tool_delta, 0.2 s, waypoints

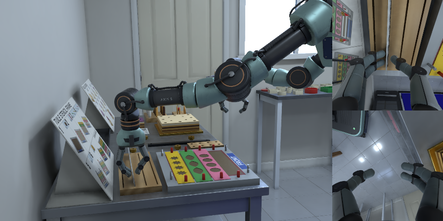R 326 333 1565, 0 100 0, -93 0 38, 54, tips 0 -36 134, 12 35 135, -12 35 134. L -121 391 979, -1 100 8, 99 0 16, 12, tips 0 15 145, 12 -13 146, -12 -14 147. Base. Camera 450, -1 20 98, 100 3 0

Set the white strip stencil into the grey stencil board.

R500501499500500500495t500503499i500498500m500497500 L500500500500500500492t500496500i500504500m500505500 B500500500
